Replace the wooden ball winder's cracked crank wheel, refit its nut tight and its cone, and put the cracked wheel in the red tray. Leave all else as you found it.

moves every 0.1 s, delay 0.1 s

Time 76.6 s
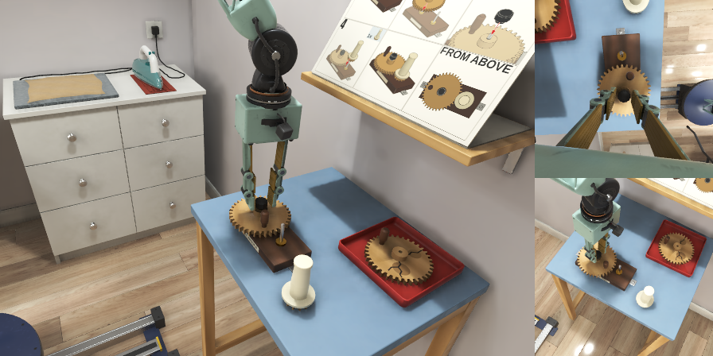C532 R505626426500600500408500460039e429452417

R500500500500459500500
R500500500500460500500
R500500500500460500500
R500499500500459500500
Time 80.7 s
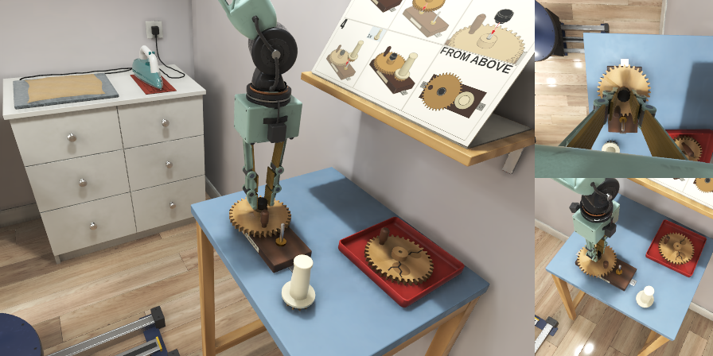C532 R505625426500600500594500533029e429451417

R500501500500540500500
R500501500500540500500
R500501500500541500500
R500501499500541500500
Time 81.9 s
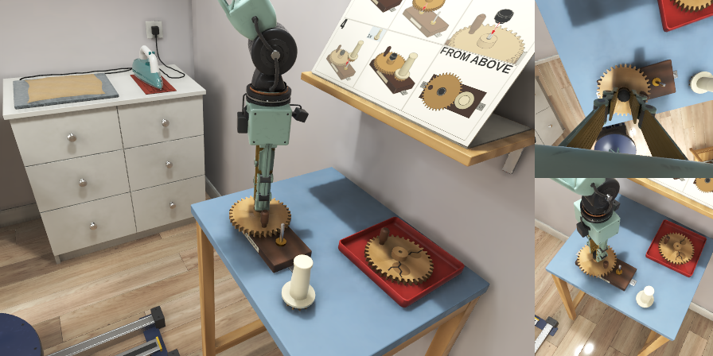C532 R505625426500600500504500400029e429451416

R500501500500541500500
R500501500500540500500
R500501500500540500500
R500501500500540500500
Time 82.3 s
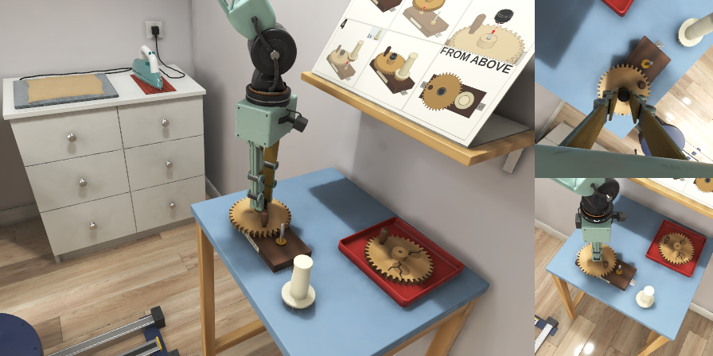C532 R505625426500600500444500417029e429451416

R500501500500541500500
R500501500500541500500
R500501500500540500500
R500501500500541501500
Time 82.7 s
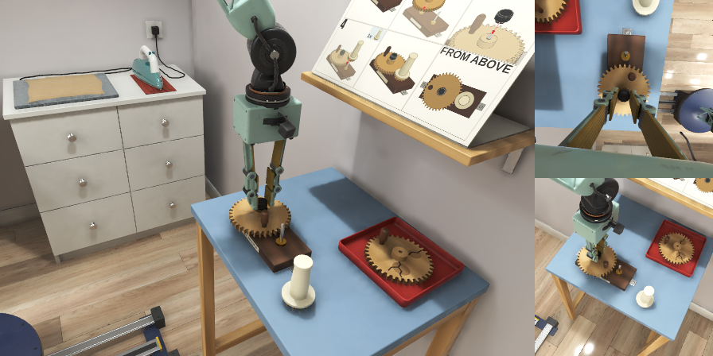C532 R505625426501600500406500465029e428451416

R500501500500541500500
R500501500500539500500
R500501500500532500500
R500501500500524500500
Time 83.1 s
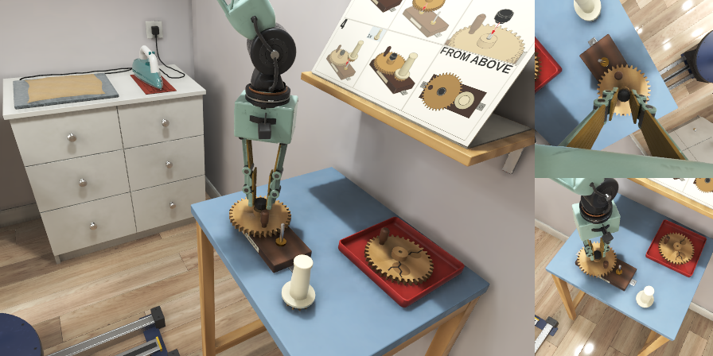C532 R505625426500600500403500526029e429451417

R500501500500513500500
hold
R500500500501501500500
hold
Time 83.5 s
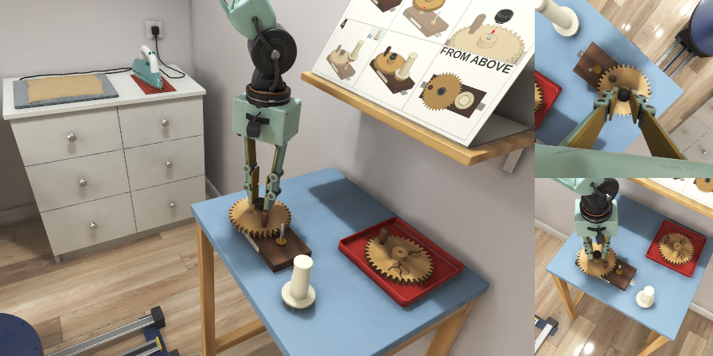C532 R505625426500600500412500547029e429451417

R500500500500500500500
hold
hold
R500500500500500500510
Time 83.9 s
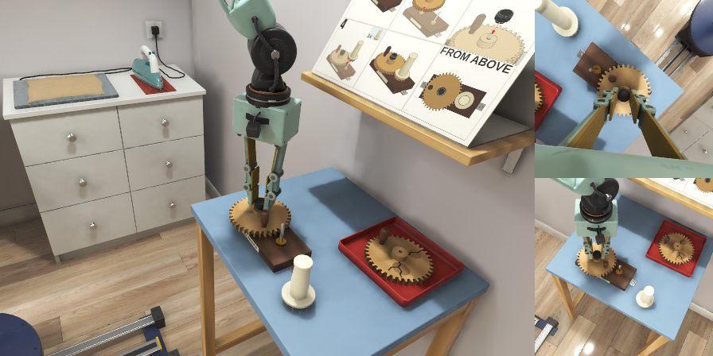C532 R505625426500600500412500547029e429451417

hold
hold
hold
R500500500500498500500
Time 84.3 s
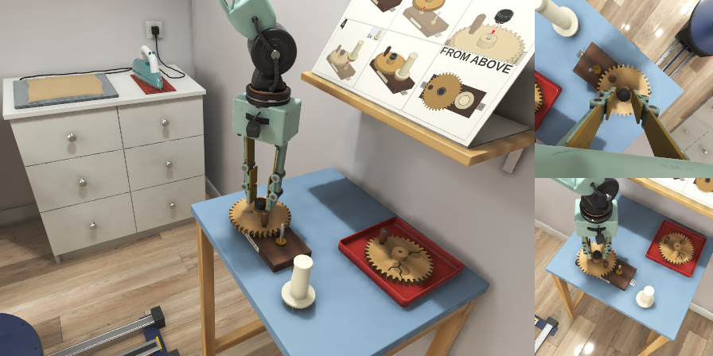C532 R505625426500600500412500547039e429451417

R500500500500490500500
R500500500500481500500
R500500500500470500500
R500500500500462500500
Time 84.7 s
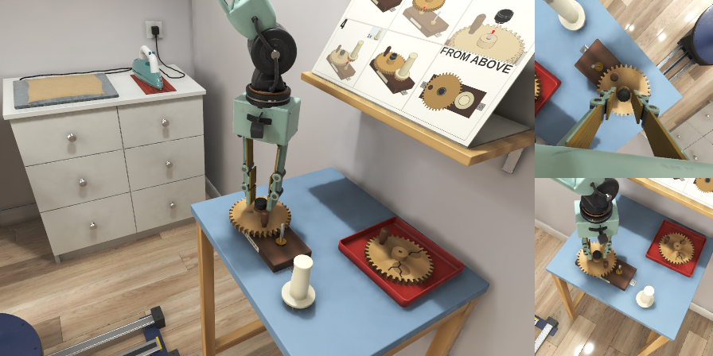C532 R505625426500600500406500534039e429451417

R500500500500460500500
R500500500500460500500
R500501500500459500500
R500500500500459500500
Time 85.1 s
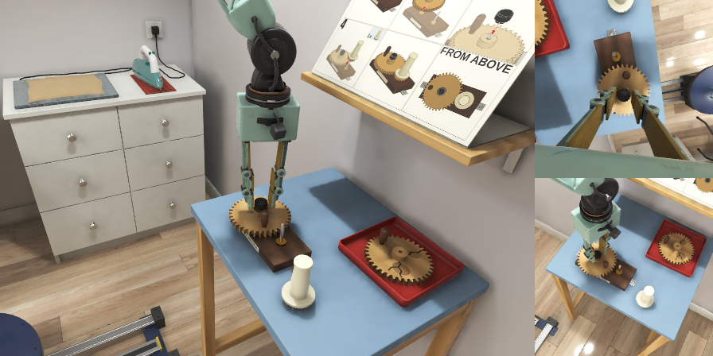C532 R505625426500600500403500475039e428451417

R500500500500459500500
R500500500500460500500
R500500500500460500500
R500500500500460500500
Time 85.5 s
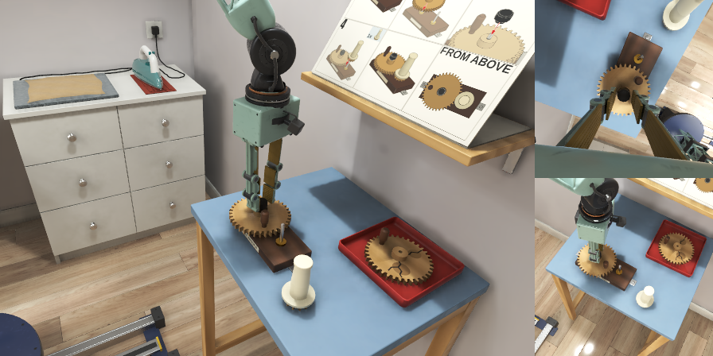C532 R505626426500600500436500423039e428451417

R500500500500460500500
R500500500500459500500
R500500500500459500500
R500500500500460500500
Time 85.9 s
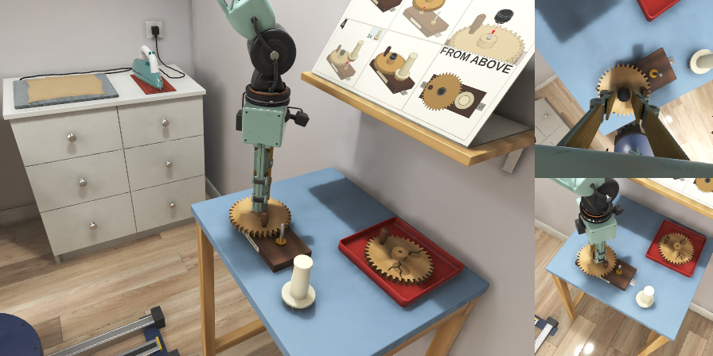C532 R505626426500600500493500400039e429451416

R500500500499459500500
R500500500499459500500
R500500500500460500500
R500501500500460500500
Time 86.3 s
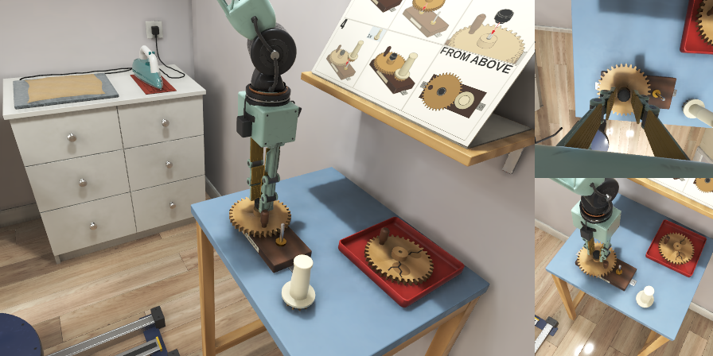C532 R505625426500600500553500415039e428451417

R500500500500460500500
R500500500500460500500
R500500500500460500500
R500500500500460500500
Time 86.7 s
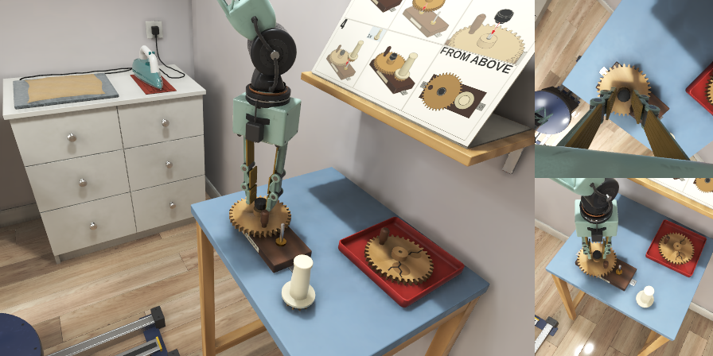C532 R505626426500600500592500462039e429451417

R500500500500459500500
R500500500500459500500
R500500500500460500500
R500500500500460500500
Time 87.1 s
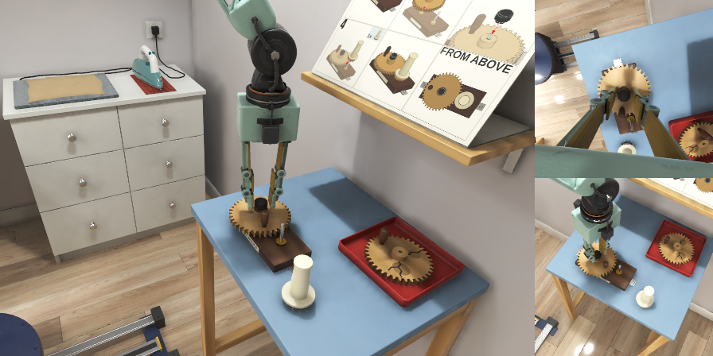C532 R505626426500600500597500523039e429451416

R500500500500459500500
R500500500500461500500
R500500500500467500500
R500500500500476500500
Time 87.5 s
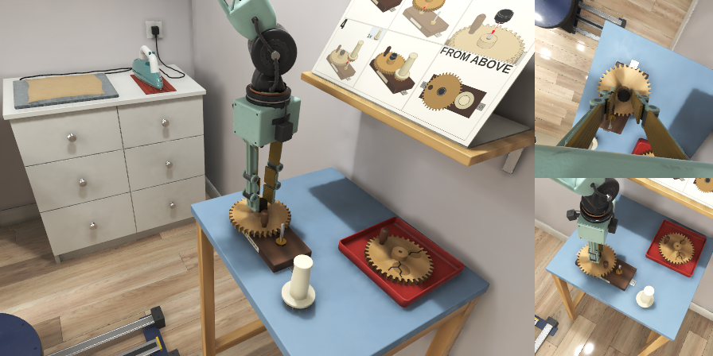C532 R505626426500600500566500575039e429451417

R500500500500487500500
hold
hold
R500500500500501500481
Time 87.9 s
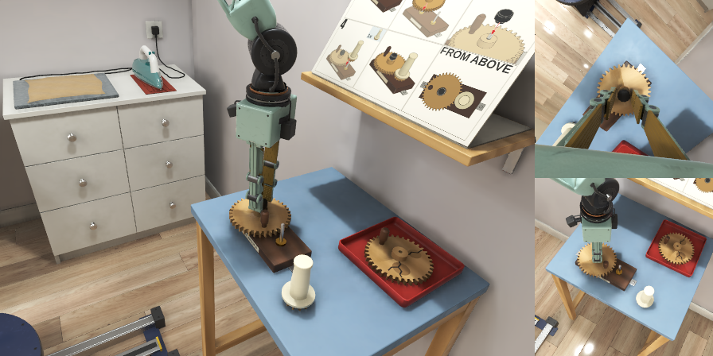C532 R505626426500600500546500589039e429451417

hold
hold
hold
R500500500500502500500
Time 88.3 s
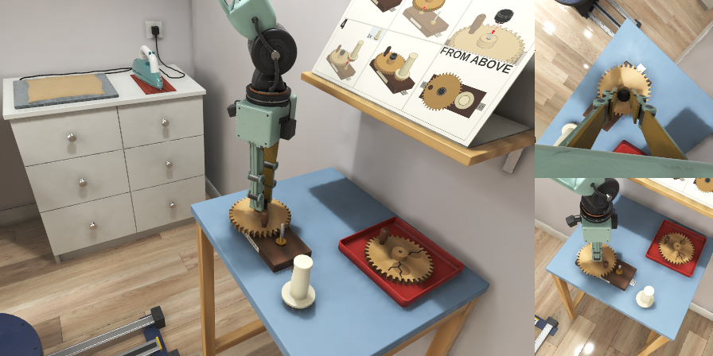C532 R505626426500600500547500588029e429451417

R500500500500509500500
R500500500500519500500
R500500500500530500500
R500500500500537500500
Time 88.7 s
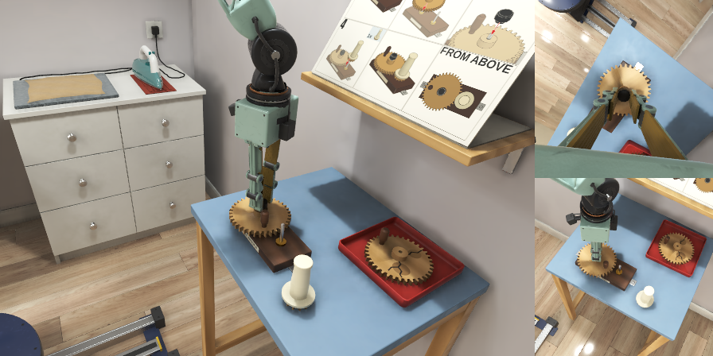C532 R505626426500600500559500580029e429451417

R500500500500540500500
R500500500500541500500
R500500500500540500500
R500500500500540500500
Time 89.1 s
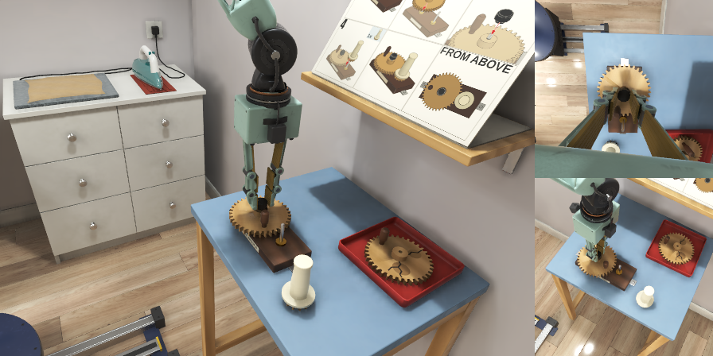C532 R505626426500600500594500533029e429451417

R500500500500541500500
R500500500500541500500
R500500500500541500500
R500500500500540500500
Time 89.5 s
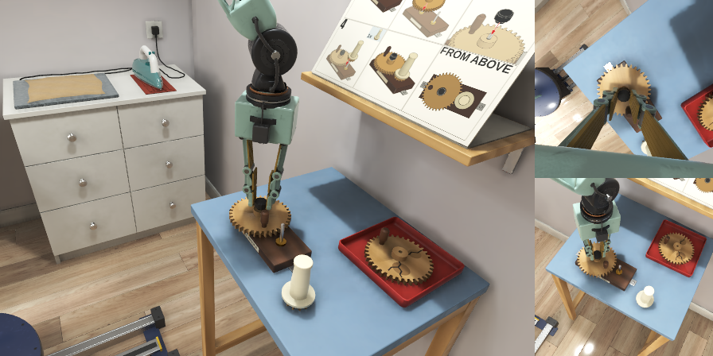C532 R505626426500600500596500471029e429451417

R500500500500540500500
R500500500500540500500
R500500500500541500500
R500500500500541500500
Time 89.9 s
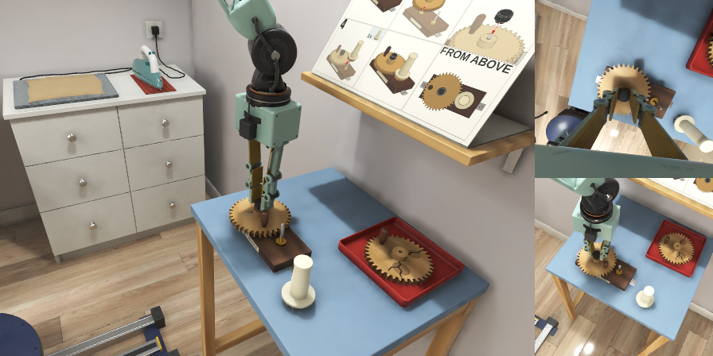C532 R505626426500600500561500421029e429451417

R500500500500541500500
R500500500500540500500
R500500500500540500500
R500500500500541500500
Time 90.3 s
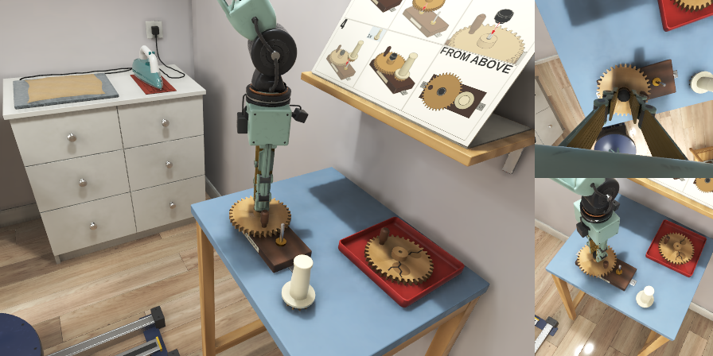C532 R505626426500600500504500400029e429451417

R500500500500541500500
R500500500500541500500
R500500500500540500500
R500500500500540500500
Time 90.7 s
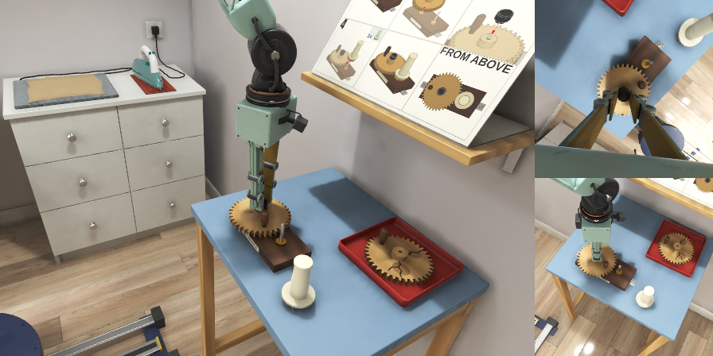C532 R505626426500600500444500417029e429451417

R500500500500541500500
R500500500500541500500
R500500500500541500500
R500500500500541500500
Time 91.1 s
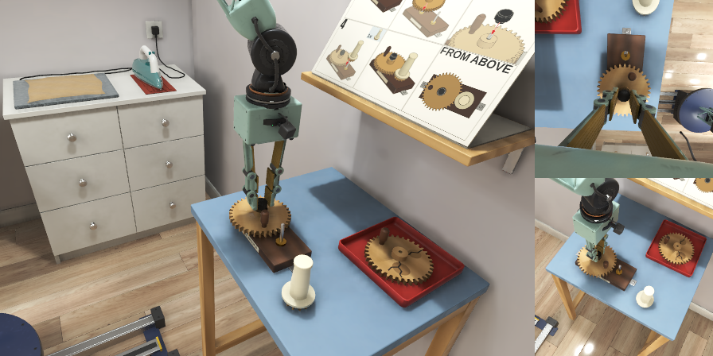C532 R505626426500600500406500465029e429451417

R500500500500541500500
R500500500500539500500
R500500500500532500500
R500500500500524500500
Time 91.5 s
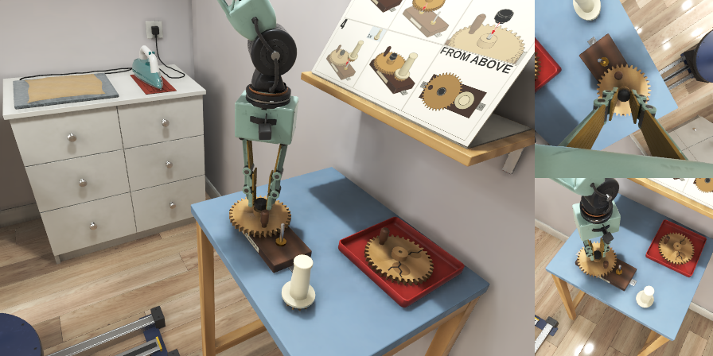C532 R505626426500600500403500526029e429451417

R500500500500513500500
R500500500500504500500
hold
hold
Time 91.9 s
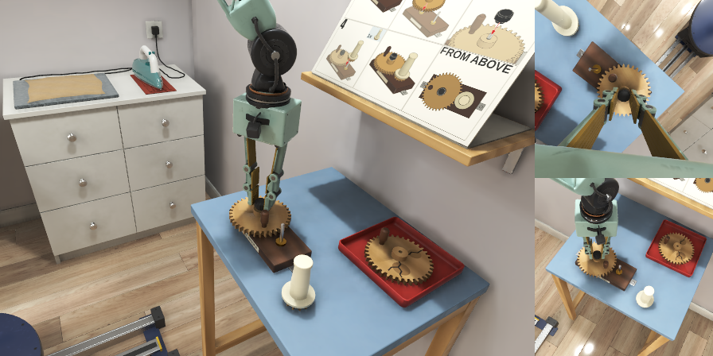C532 R505626426500600500412500547029e429451417

R500500500500500500510
hold
hold
hold
R500500500500495500500
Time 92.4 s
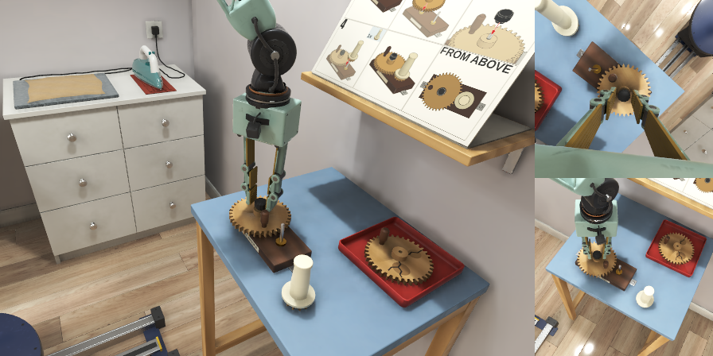C532 R505626426500600500412500547039e429451417

R500500500500486500500
R500500500500475500500
R500500500500466500500
R500500500500461500500
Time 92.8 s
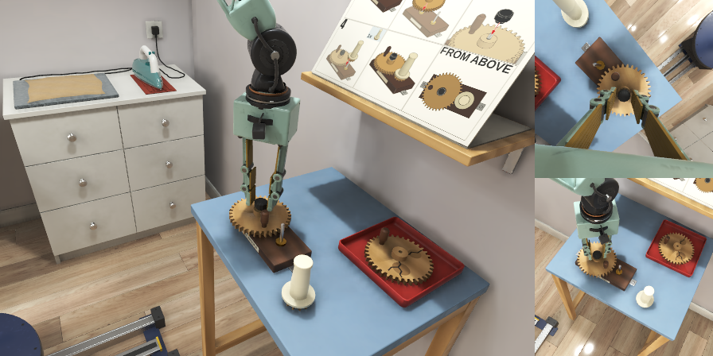C532 R505626426500600500404500528039e429451417

R500500500500459500500
R500500500500459500500
R500500500500459500500
R500500500500460500500
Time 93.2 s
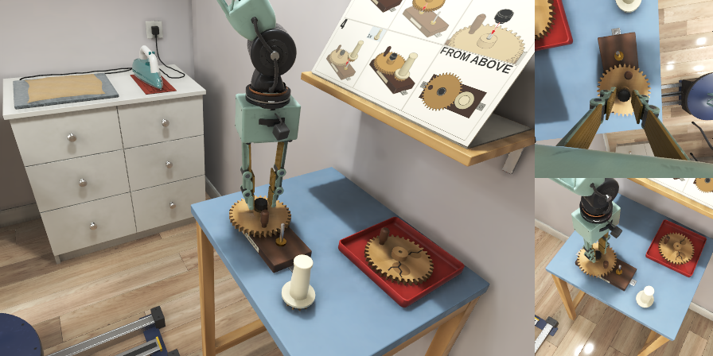C532 R505626426500600500405500467039e429451417

R500500500500460500500
R500500500500459500500
R500500500500459500500
R500500500500460500500
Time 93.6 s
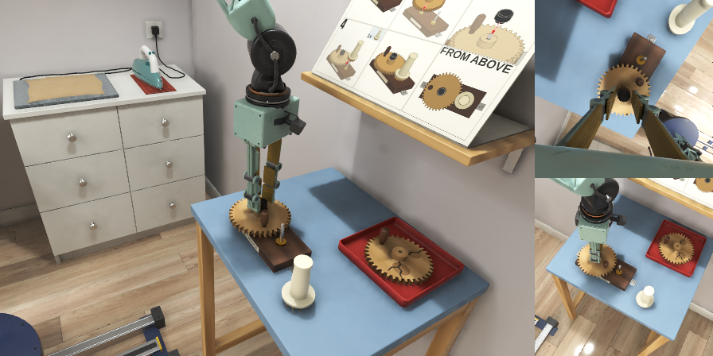C532 R505626426500600500443500418039e429451416

R500500500500460500500
R500500500499460500500
R500500500499460500500
R500500500500459500500
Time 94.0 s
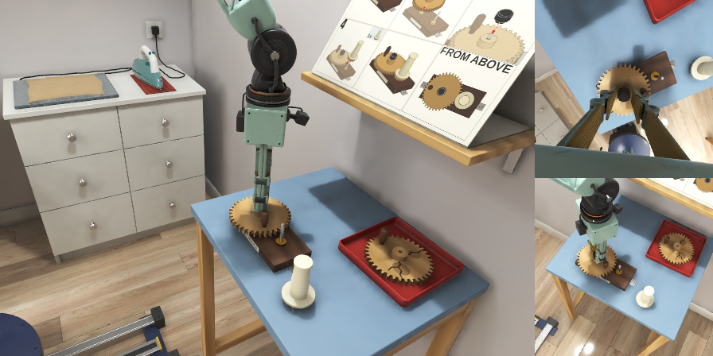C532 R505626426500600500501500400039e429451417

R500500499500459500500
R500500500500460500500
R500500501500460500500
R500500500500460500500
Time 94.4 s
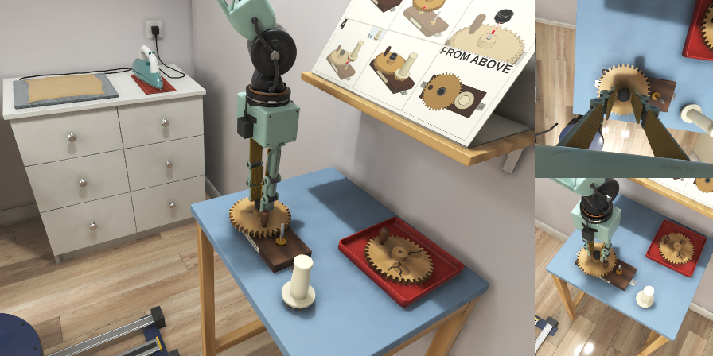C532 R505626426500600500559500420039e429451416

R500500500500459500500
R500500500500459500500
R500500500500460500500
R500500500500460500500
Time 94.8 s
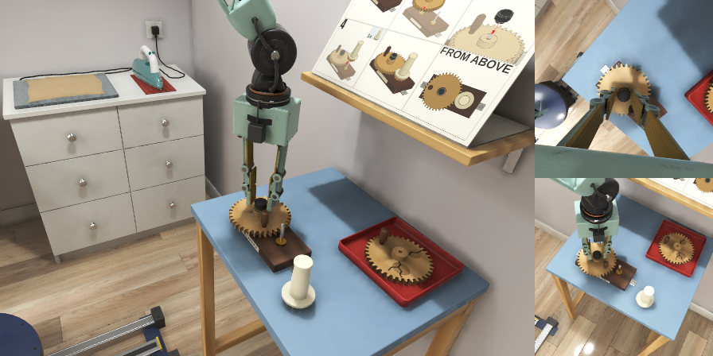C532 R505626426500600500595500470039e429451417

R500500500500460500500
R500500500500460500500
R500500500500459500500
R500500500500459500500
